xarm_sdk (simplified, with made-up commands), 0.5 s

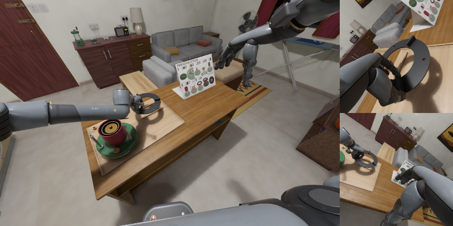R 439 -245 486, 0 0 -100, 97 25 0, 96, tips 17 -13 122, 29 106 123, 6 107 125, -18 107 121. L 668 121 143, 6 -1 -100, -98 19 -6, 22, tips 17 -18 123, 25 -66 125, 6 -45 63, -13 -42 56. Camera 130 -10 660, 68 -8 -73, -12 -99 0
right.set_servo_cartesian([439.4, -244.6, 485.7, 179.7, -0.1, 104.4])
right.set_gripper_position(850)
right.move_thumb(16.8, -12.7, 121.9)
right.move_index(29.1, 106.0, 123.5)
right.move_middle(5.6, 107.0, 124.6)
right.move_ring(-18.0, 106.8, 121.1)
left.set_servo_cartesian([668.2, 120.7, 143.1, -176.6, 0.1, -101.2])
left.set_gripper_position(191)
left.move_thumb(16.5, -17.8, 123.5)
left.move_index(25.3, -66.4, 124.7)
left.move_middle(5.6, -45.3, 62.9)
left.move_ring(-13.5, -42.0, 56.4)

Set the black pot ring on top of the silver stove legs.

right.set_servo_cartesian([439.1, -244.3, 485.6, 179.7, 0.0, 104.4])
left.set_servo_cartesian([633.9, 187.2, 201.9, -177.3, 0.1, -126.3])
left.set_gripper_position(55)
left.move_thumb(24.5, -57.4, 110.2)
left.move_index(22.3, -30.1, 106.6)
left.move_middle(5.6, -45.3, 62.8)
left.move_ring(-13.3, -41.3, 56.9)
